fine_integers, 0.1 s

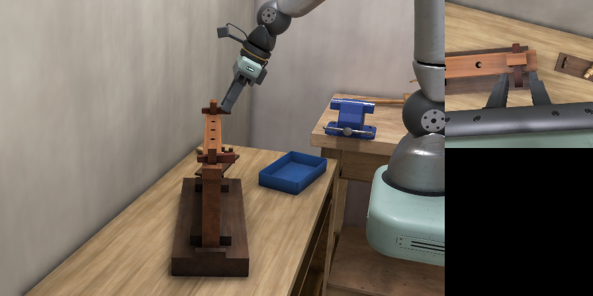R 488 54 245, 42 15 -90, 33 -94 0, 30. Base. Camera 134 1178 568, 29 -89 -34, -95 -31 2
48817,5361,24549,-29450,-4971,-6871,3020,0,0,0

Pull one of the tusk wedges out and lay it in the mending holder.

49105,5487,23948,-29449,-4975,-6896,3020,0,3,0
